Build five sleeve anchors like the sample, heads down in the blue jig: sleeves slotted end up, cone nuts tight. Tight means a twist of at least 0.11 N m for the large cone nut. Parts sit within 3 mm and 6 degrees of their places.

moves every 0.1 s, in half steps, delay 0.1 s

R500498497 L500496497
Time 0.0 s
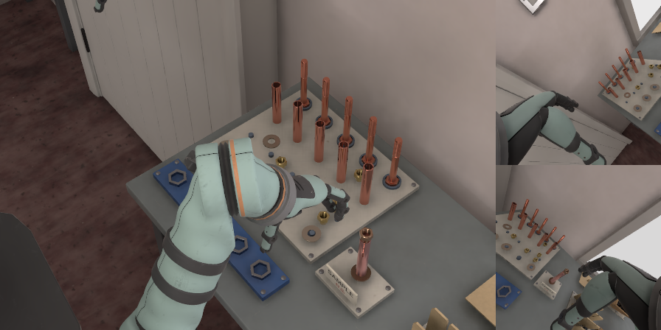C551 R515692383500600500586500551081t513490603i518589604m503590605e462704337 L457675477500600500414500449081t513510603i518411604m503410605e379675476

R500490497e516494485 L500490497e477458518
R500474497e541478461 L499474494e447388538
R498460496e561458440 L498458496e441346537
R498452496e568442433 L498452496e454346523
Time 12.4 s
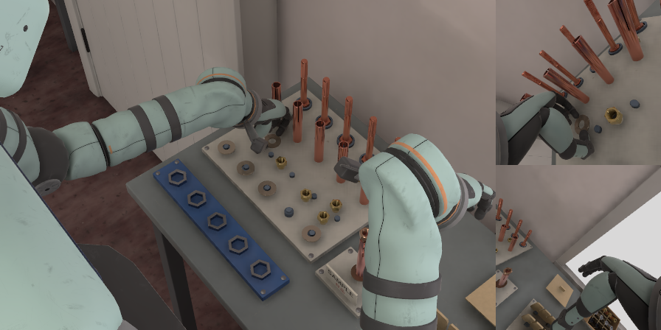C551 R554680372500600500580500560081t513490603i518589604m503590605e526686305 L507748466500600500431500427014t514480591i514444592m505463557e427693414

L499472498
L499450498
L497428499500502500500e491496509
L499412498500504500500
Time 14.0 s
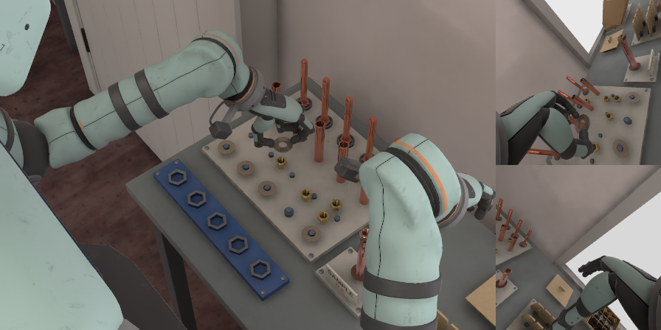C551 R554680373500600500580500560081t513490603i518589604m503590605e526686305 L511723439500600500401500489013t514480591i514444592m505463555e420693417

L506560449498536501500
L505562456498530501500
L502554467499522498500
L501538481
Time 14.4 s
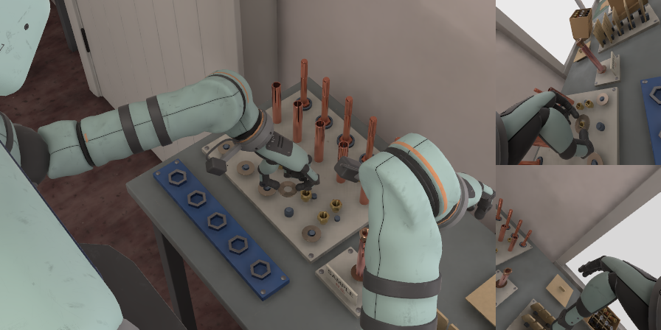C551 R554680373500600500580500560081t513490603i518589604m503590605e526686305 L513736429499600500401500514013t514480591i514444592m505463555e420694415

L500524491500502500500
L498512497
L499504498
L499500498
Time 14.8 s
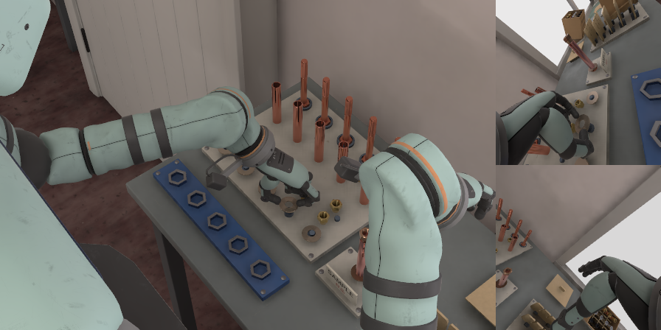C551 R554680373500600500580500560081t513490603i518589604m503590605e526686305 L513742427500600500401500516013t514480591i514444592m505463555e421694414

L499500498
hold
hold
hold
L498500501
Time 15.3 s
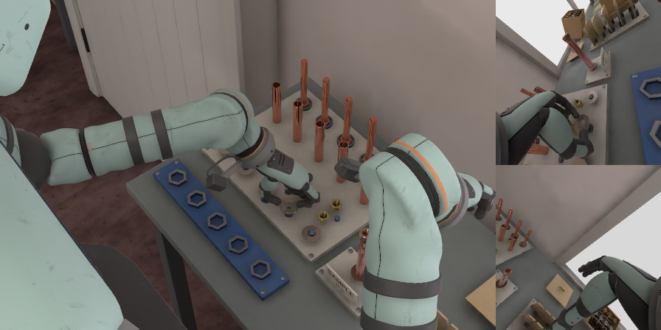C551 R554680373500600500580500560081t513490603i518589604m503590605e526686305 L513742427500600500401500516013t514480591i514444592m505463555e421694414

L498504501
L500504500
L500504500
L499506498
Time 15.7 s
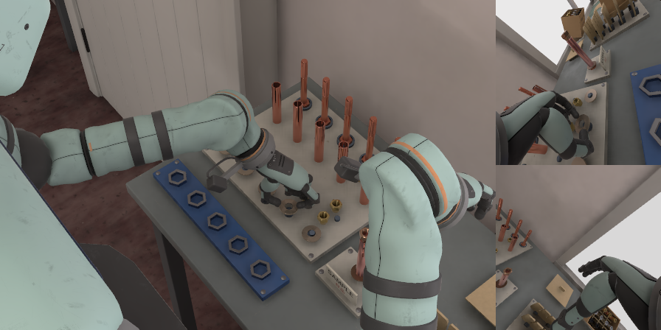C551 R554680373500600500580500560081t513490603i518589604m503590605e526686305 L513744428500600500401500516013t514480591i514444592m505463555e421694414

L499506498
L499504498
L499502498
hold
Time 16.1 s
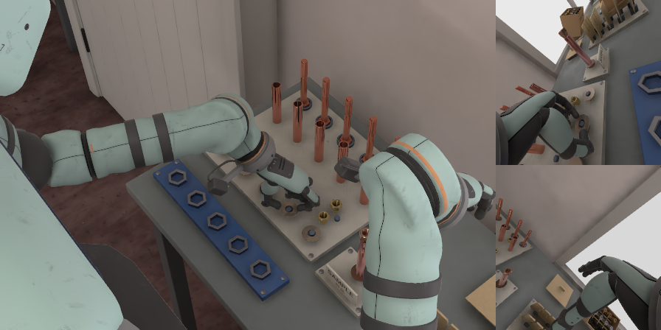C551 R554680373500600500580500560081t513490603i518589604m503590605e526686305 L513745428500600500401500516013t514480591i514444592m505463555e421694413

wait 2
Lt500499499i501503499
Lt500501500i500501500
L499494498i500499500
L499492498t500502500i500498500
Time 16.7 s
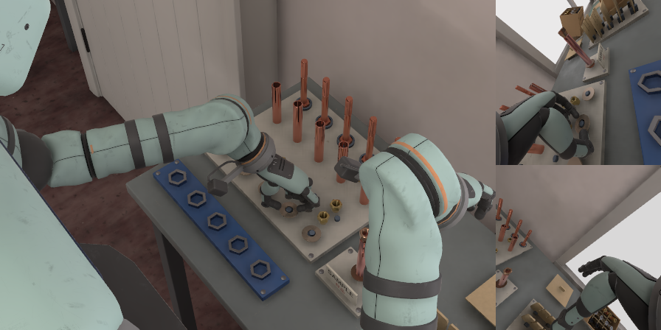C551 R554680373500600500580500560081t513490603i518589604m503590605e526686305 L513746428500600500401500516014t514480591i514444592m505463555e421694413

L497484499t499503500i499495500m500500501
L497474499t499507500i499492499m500500504
L499470498t500505500m500500505e500500500
L499470498t500503500m500500505e502500499
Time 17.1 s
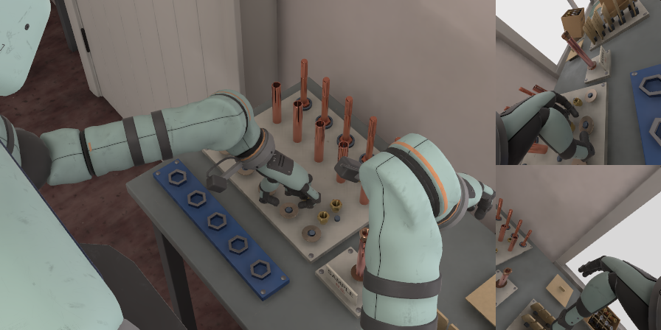C551 R554680373500600500580500560081t513490603i518589604m503590605e526686305 L513743428500600500401500516019t513483591i514440592m505463556e421694414

L499478498i500498500m500500504
Lm500500503
hold
hold
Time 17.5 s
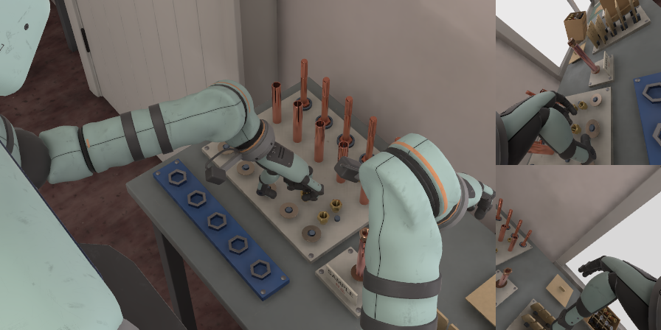C551 R554680373500600500580500560081t513490603i518589604m503590605e526686305 L513739428500600500401500516024t513486591i513435591m505464562e421694414

Li500499502m500500501
Lt501503506i500494508m499499510
Lt502512512i502485513m499491527
Lt500520512i503480511m499467540
Lt499521507i505483505m501450533
Lt500513502i504493501m501461518
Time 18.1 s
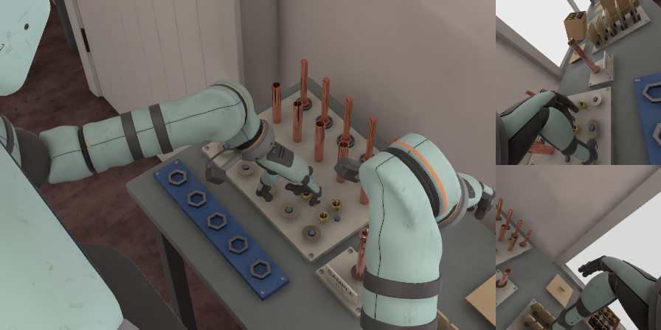C551 R554680373500600500580500560081t513490603i518589604m503590605e526686305 L513739428500600500401500516045t514496602i515420604m504457588e421694414

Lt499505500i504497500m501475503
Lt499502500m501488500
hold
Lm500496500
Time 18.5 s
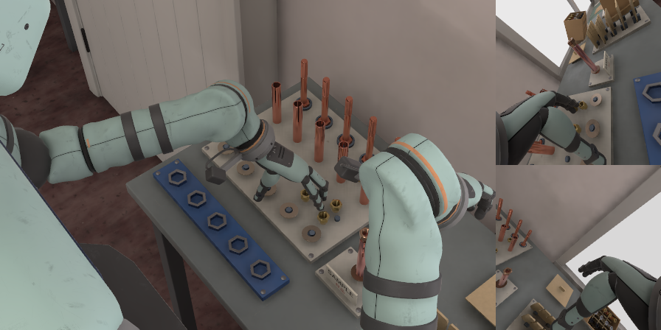C551 R554680373500600500580500560081t513490603i518589604m503590605e526686305 L513739428500600500401500516081t513509604i519411604m505415605e421694414

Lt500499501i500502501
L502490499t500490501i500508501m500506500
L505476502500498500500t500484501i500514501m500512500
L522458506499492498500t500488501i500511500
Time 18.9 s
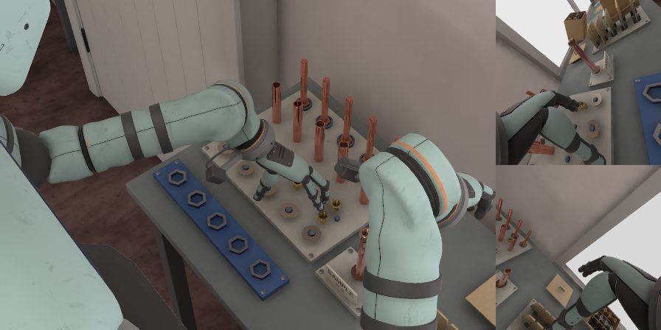C551 R554680373500600500580500560081t513490603i518589604m503590605e526686305 L513738428500600500401500516081t512509604i520413605m505412605e421694414

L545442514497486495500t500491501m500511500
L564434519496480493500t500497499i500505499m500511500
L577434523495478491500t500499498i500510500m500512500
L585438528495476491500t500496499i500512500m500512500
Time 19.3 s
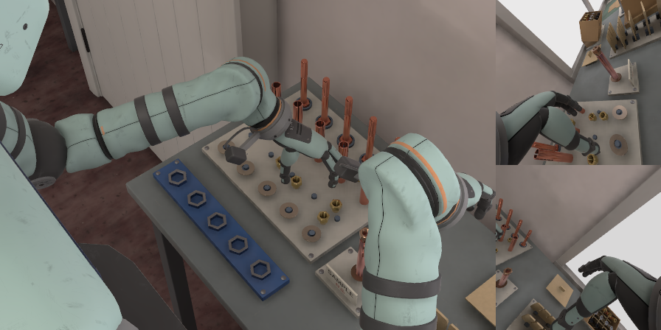C551 R554680373500600500580500560081t513490603i518589604m503590605e526686305 L522727431503600498400503506056t512494606i520425605m505426606e428692416

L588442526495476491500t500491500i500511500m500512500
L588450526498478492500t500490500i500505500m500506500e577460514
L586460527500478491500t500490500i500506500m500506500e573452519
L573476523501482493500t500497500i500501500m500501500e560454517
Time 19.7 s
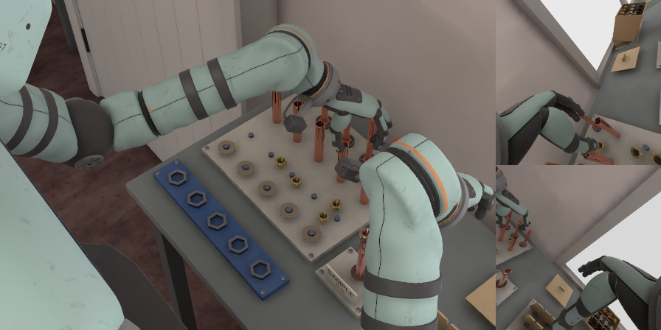C551 R554680372500600500580500560081t513490603i518589604m503590605e526686305 L542715437509599495401509489037t512488605i520438606m505439606e445684419

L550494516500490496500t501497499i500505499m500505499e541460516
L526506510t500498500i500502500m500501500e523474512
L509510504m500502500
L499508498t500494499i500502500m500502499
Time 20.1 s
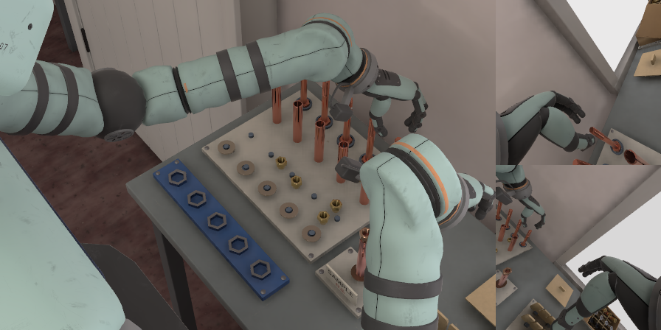C551 R554680372500600500580500560081t513490603i518589604m503590605e526686305 L554714441513599495403511480028t513483604i520442605m505443605e455676422

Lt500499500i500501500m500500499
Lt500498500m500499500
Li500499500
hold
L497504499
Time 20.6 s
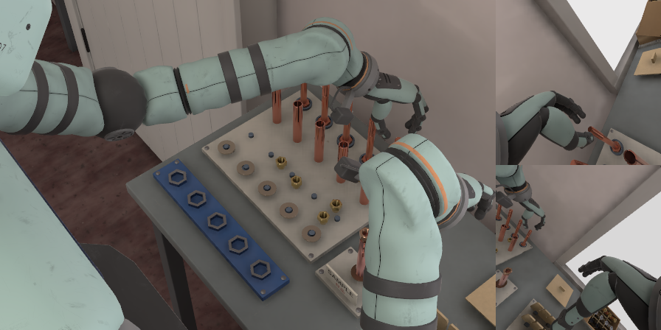C551 R554680372500600500580500560081t513490603i518589604m503590605e526686305 L555715441513599495403512480024t513480605i520443605m505443605e455676422

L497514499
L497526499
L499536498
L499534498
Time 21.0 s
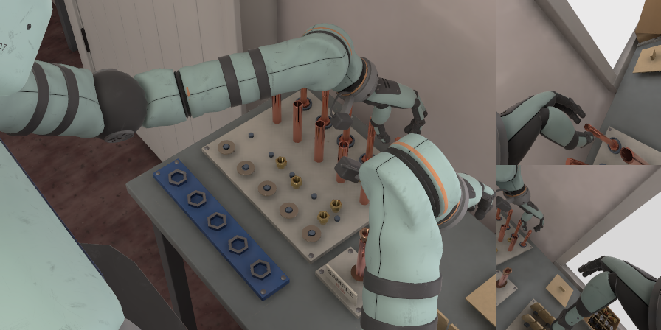C551 R554680372500600500580500560081t513490603i518589604m503590605e526686305 L555719441513599495403512480024t513479605i520442605m505443605e455676422

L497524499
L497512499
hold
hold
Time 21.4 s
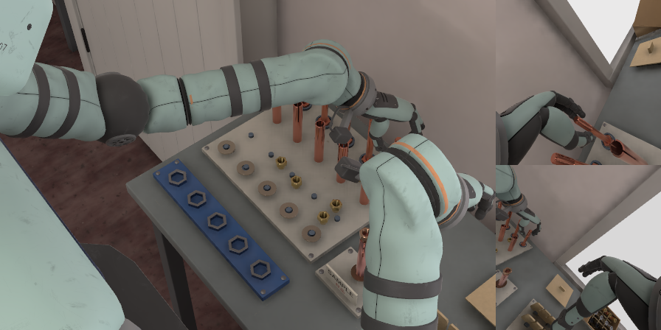C551 R554680372500600500580500560081t513490603i518589604m503590605e526686305 L555725441513599495403512480024t513479605i520442605m505443605e456677420

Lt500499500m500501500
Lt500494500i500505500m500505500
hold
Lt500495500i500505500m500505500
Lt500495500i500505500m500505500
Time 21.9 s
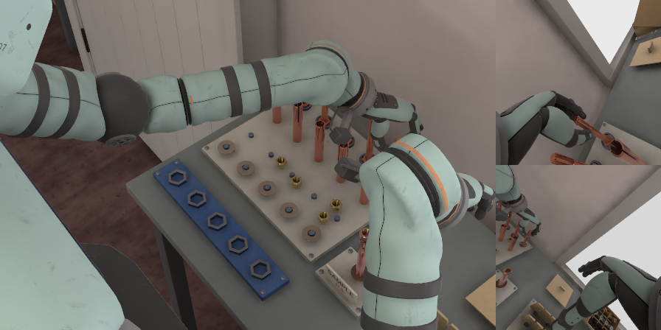C551 R554680372500600500580500560081t513490603i518589604m503590605e526686305 L555725441513599495403512480016t513475605i520446605m505447605e456677420

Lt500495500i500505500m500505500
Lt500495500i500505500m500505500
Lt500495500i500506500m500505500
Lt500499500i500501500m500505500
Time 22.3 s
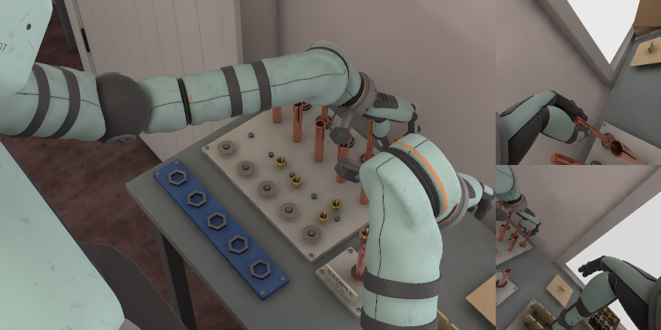C551 R554680372500600500580500560081t513490603i518589604m503590605e526686305 L555725441513599495403512480007t513471605i520451606m505452606e456677420

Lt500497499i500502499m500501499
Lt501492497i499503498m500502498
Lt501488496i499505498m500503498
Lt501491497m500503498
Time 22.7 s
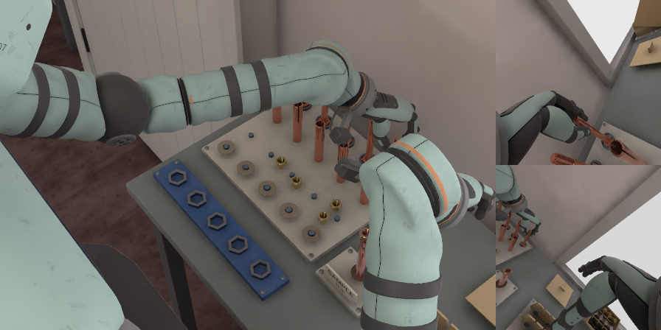C551 R554680372500600500580500560081t513490603i518589604m503590605e526686305 L555725441513599495403512480004t513469605i520451605m506453605e456677420

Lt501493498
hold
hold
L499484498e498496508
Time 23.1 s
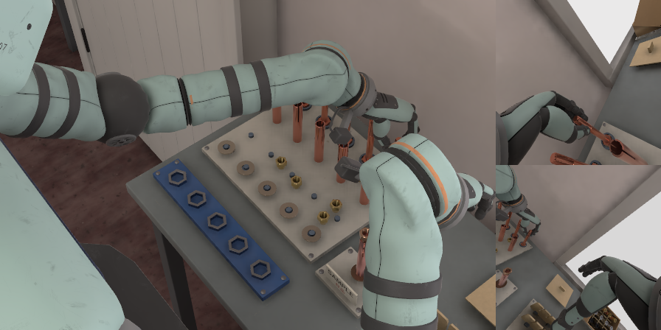C551 R554680372500600500580500560081t513490603i518589604m503590605e526686305 L555725441513599495403512480004t513469604i520452605m506454605e456677420

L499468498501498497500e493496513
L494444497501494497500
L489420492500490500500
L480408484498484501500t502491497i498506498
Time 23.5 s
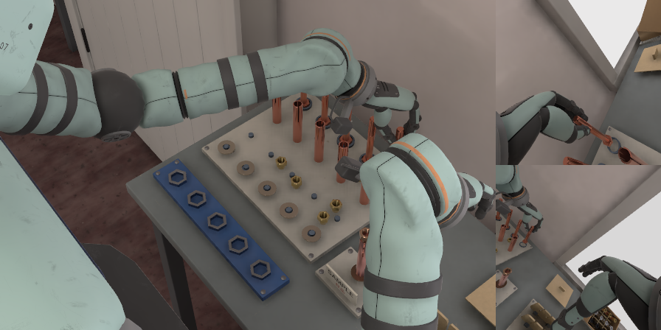C551 R554680373500600500580500560081t513490603i518589604m503590605e526687305 L554716441514599496403513477004t513469605i520452605m506454605e454677422

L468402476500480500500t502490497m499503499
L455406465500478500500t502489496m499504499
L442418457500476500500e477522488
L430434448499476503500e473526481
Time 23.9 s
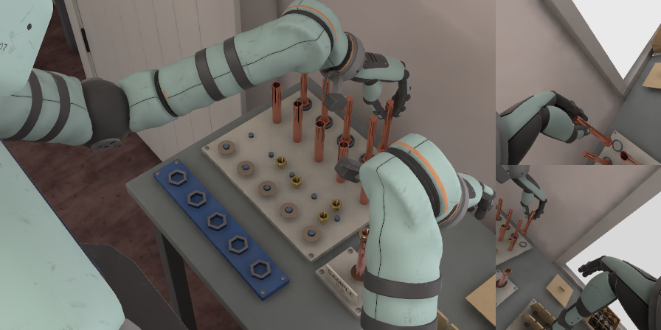C551 R554680372500600500580500560081t513490603i518589604m503590605e526687305 L547697435515599498408513463003t513468604i520451606m505454605e450680422

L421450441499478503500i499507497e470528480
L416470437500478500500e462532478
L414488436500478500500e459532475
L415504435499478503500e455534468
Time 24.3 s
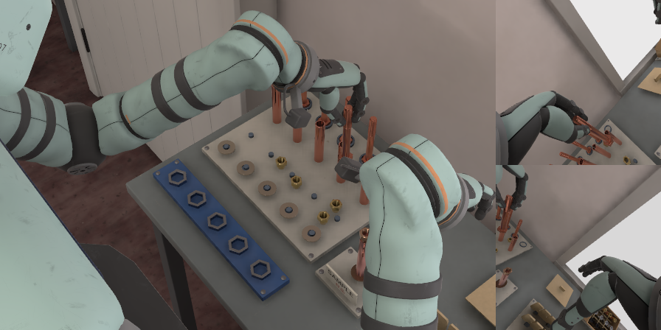C551 R554680372500600500580500560081t513490603i518589604m503590605e526686305 L529688422515599501416514448002t513468604i520451605m505455605e442687417

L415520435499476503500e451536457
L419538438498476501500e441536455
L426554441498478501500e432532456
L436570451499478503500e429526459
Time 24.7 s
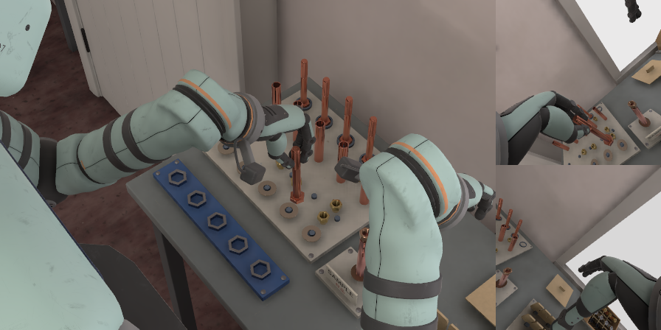C551 R554680372500600500580500560081t513490603i518589604m503590605e526686305 L512694409515599503426514434002t513468604i520451605m505455605e430694409

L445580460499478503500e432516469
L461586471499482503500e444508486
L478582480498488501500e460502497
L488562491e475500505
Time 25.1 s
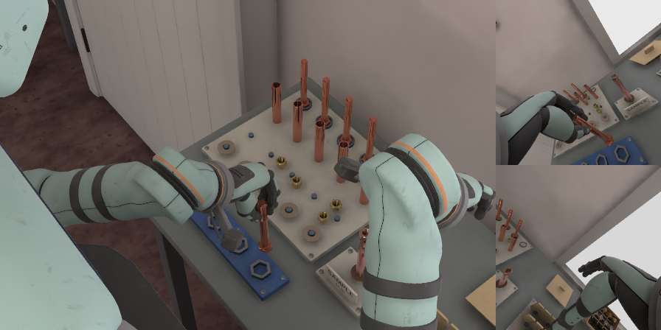C551 R554680372500600500580500560081t513490603i518589604m503590605e526686305 L502712401514599505437513424002t513468604i520451605m505455605e415698403

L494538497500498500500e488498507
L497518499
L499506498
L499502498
